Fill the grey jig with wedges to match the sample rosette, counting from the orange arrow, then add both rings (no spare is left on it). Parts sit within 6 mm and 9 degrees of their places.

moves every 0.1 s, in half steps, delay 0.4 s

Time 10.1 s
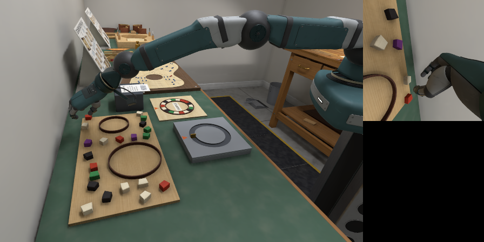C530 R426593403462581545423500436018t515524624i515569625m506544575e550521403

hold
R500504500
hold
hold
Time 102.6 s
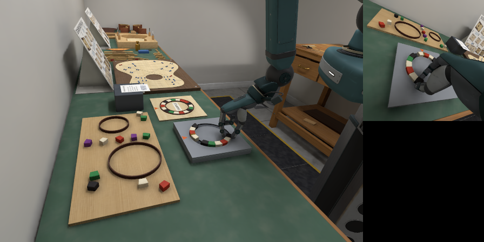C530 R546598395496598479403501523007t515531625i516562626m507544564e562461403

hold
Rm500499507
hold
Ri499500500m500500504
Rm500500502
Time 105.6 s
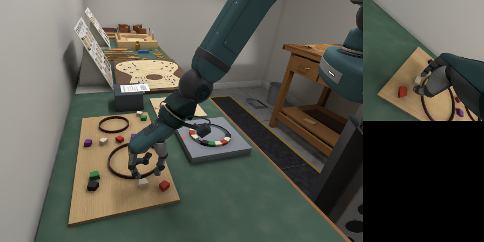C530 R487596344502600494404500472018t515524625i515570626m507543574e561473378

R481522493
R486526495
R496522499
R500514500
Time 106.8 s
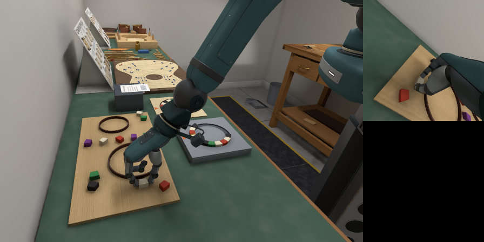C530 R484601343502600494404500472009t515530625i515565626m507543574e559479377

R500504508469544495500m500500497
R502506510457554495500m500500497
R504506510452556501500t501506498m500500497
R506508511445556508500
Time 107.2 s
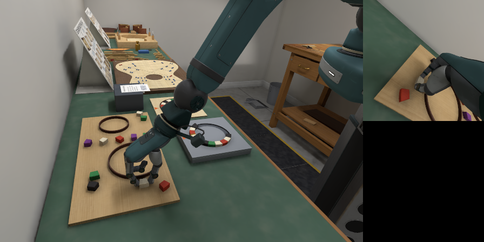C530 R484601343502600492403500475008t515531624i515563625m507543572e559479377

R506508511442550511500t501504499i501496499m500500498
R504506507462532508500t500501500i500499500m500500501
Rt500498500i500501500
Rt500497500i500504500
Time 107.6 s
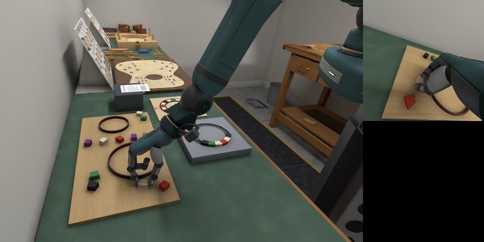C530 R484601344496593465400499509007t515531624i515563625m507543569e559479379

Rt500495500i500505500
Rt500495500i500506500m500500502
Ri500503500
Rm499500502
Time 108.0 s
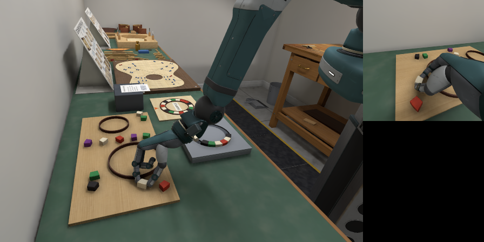C530 R485602344480580443406500533008t515530624i515563626m507543569e558482379

R500500500m499500502
R500490500504496501500m500500502
R500480500510492501500m500500502
R500480497527478504500m500500502
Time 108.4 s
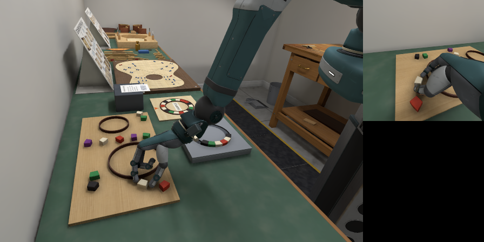C530 R485602344480580443406500533016t515525624i515569626m507543571e558482379

R498484493544460506500
R497486492555448509500
R497486489561440509500
R500490489562434510500
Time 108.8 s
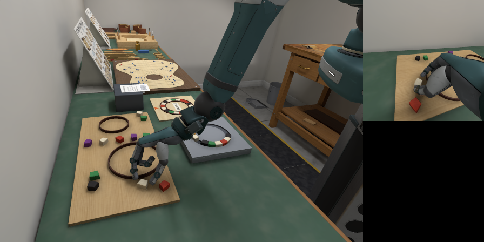C530 R485599344482583447404497528017t515525624i516569626m506543573e558480379

R500492492561434509500
R501498493554438507500
R503502494545446507500
R503502497531460505500
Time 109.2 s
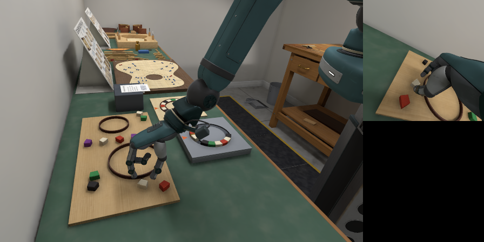C530 R484596344491598481402488485017t515525624i516569626m506543574e560475379

R503502497520474502500
R501502499510486501500
hold
R500502500500500500500
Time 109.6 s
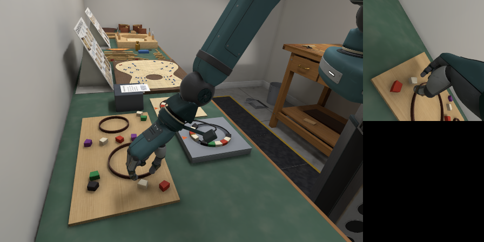C530 R484595344486598513419497442017t515525624i516569626m506543574e562474377

hold
R500504500i499500500
R498512496
R497522492
R498524493
R500520497
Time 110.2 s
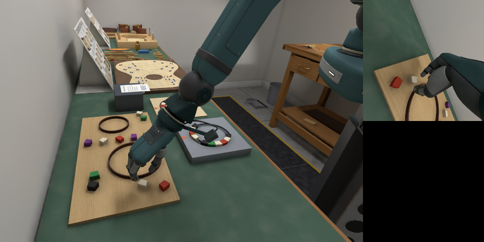C530 R485595344484597519424500435017t515525624i516569626m506543574e562474376

R501516499
R500510500t500504500i500494500
hold
Rt500504500i500493499
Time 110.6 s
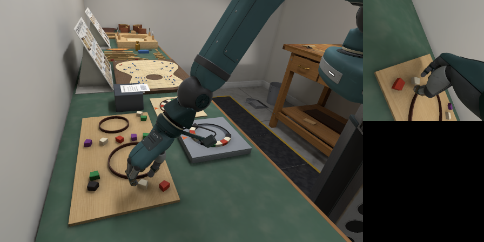C530 R484599342484597519424500435017t515525624i515569626m506543574e561477375

Rt500504500i501493499
Ri501494500
Rt500503500
Rt500501500i500499500
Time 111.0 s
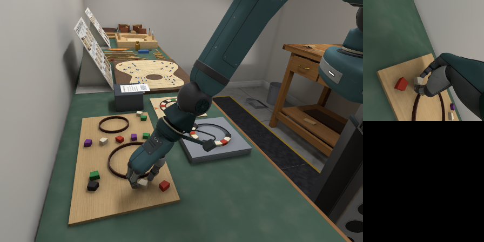C530 R484601342484597518424500435012t515527624i515566626m506543574e560479375

Rt501505499i501496498m500500498
Rt501506498i501495497m500500497
Rt501508498i501493498m500500497
R500500500500500500500m500500497
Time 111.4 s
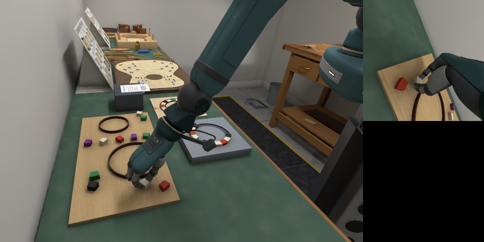C530 R484601342484597518424500435007t515530624i516560626m506543574e560479375

R500484500m500500497
R503468503497504497500m500500497
R512458514491520486500m500500497
R520458528482538475500
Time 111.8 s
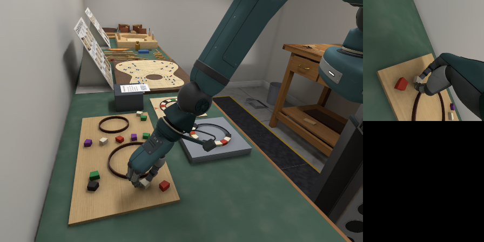C530 R484601342484597518424500435006t516531624i516560625m506543572e560479375

R531468540477556467500m500500497
R538482547475570460500
R541494553476576458500
R544500556478580459500m500501499
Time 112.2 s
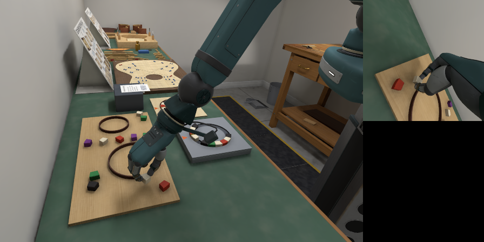C530 R486595343489598516420501440006t516531624i516559625m506543568e562473376

R545502557481582462500
R548504557485582464500
R549504555488584463500
R551504554492584465500
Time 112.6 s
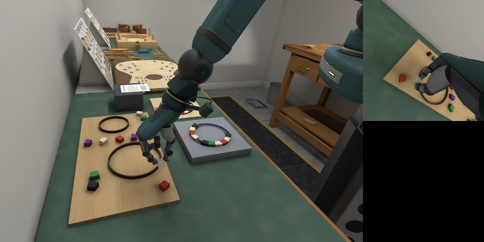C530 R494590352520598495403519482006t516531624i516559625m506544565e564466382

R551504554495584468500
R554504554498584468500
R555506553502584469500
R555504550506584470500
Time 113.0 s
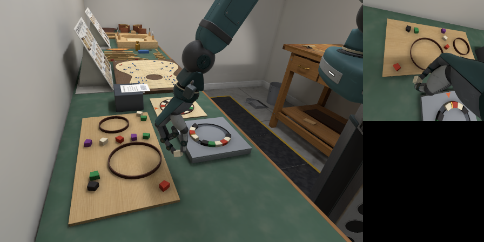C530 R505590363533588465418545536006t516531624i516559625m506544565e565461387

R555502550511584469500
R556502545515584470500
R556502543519582471500
R555500541522580471500
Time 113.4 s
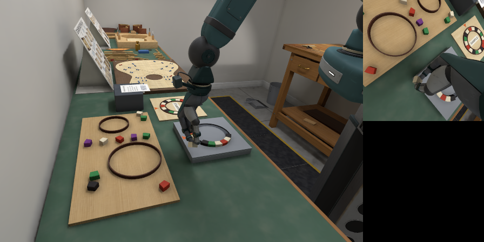C530 R517590373523580445467560573006t516531624i516559625m506544565e566458392

R555500538526578473500
R553502537529576472500
R552502536535574472500
R550504534536572474500
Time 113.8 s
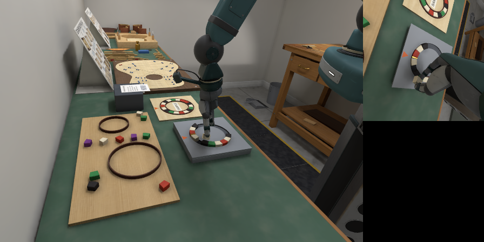C530 R528590384504583444529553580006t516531624i516559625m506544565e567456396

R543508530536562477500
R535512525531550480500
R523518516522534485500
R513520510514518491500
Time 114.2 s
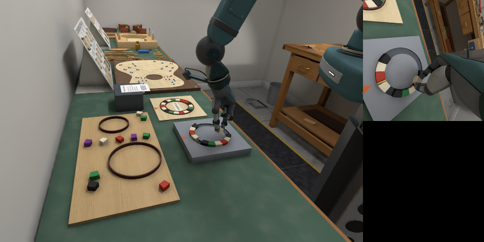C530 R539589393494593464579526556006t516531624i516559625m506544565e566456398

R506514503506508497500
R501506501
hold
hold
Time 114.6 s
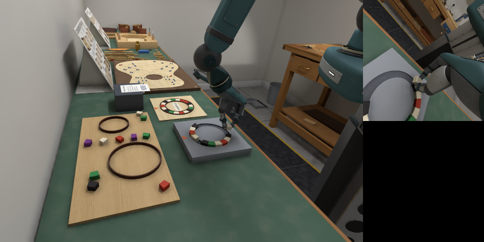C530 R547592400499599488597504525006t516531624i516559625m506544565e563461399

R499508501493492499500
R499512501487484499500
R499514501490488502500
R500516500
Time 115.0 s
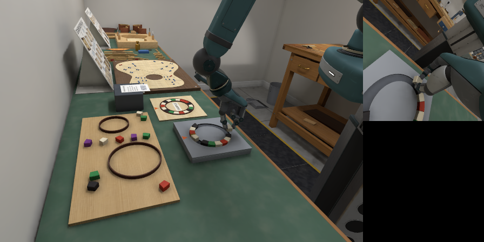C530 R547593401500600490598503522006t516531624i516559625m506544565e562462399

R501512493501500501500
R503508486504500501500
R502504480504500501500
R502502480504500501500
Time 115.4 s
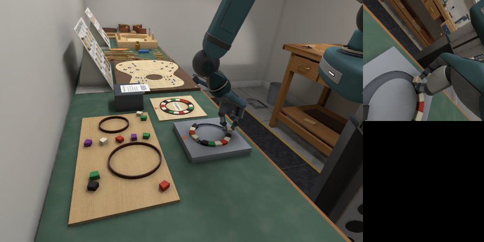C530 R547595401501599484596504529006t516531624i516559625m506544565e561463400

R500502483504500501500
R498502484503500503500
R498502490
R501504499500500500500
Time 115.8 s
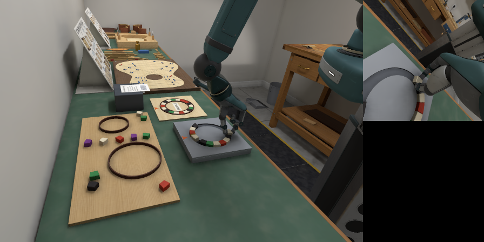C530 R548597397500599487595504529006t516531624i516559625m506544565e561464397

R500504511497500497500
R502504524494500497500
R499502530494500497500t500499500i500501500
R498502528494500497500m500500501
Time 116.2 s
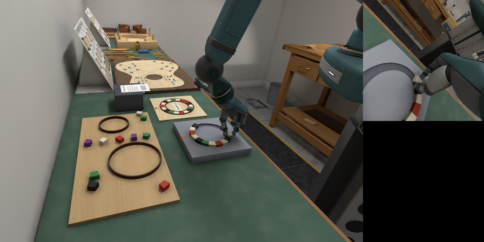C530 R547596395498599489595505529001t516534623i516556624m506544565e561464395

R495502526494500497500t499498501m500500502
R493502524494500497500
R496504516496500499500m500499502
R499506504
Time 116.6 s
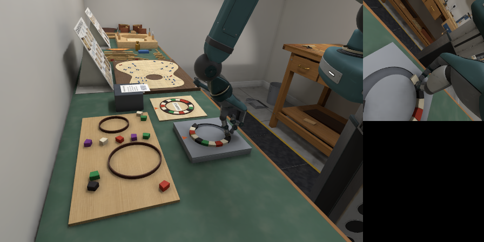C530 R547596399500599485596504529000t516536623i517554624m506544565e560465400

R499508499t500501500
R499512499
Rt500499500i499502501m500500502
Rt501495501i499507501m500499503
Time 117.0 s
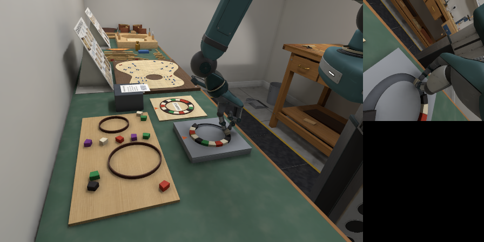C530 R547597404502598481596504529000t515535624i517555624m506544567e560465403

Rt501493501i499509501m500498504
Rt501493501i499508501m500499504
Ri499505500
hold
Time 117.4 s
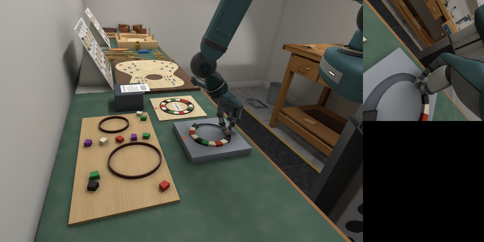C530 R546597404501598481596504529000t514535623i516557624m507543568e560466403

Rm500501501
Rt501500500
hold
Rt500501500
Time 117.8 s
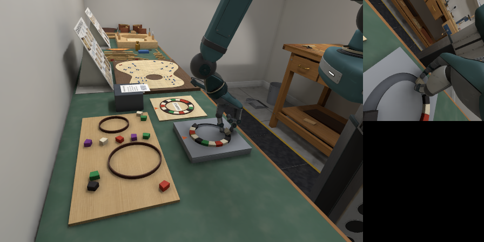C530 R546598404501598481596504529011t515527624i515565625m507542573e559466403

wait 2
R497502494501500496500t500499500i500501500
R496502490503500491500t500505500i500496500
R498504493
Rt500505500
Rt500505500i501496500
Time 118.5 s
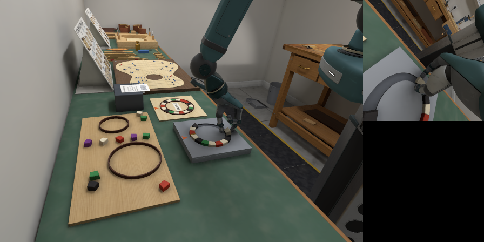C530 R546598403502598482596504529012t515528625i515566625m507543574e559467403

R500502500t500500499i500498500
Rt500504498i500497499
Rt501507498i501494498m500500497
R497502500
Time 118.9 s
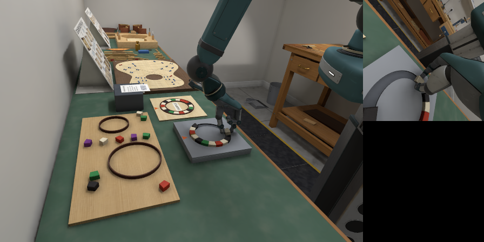C530 R546598402505598483596500529007t515531625i515563625m507543574e558468402

R493502502m500500497
R494502500m500500497
Rt500504499i500496499
Rt500501500i500498500m500500501
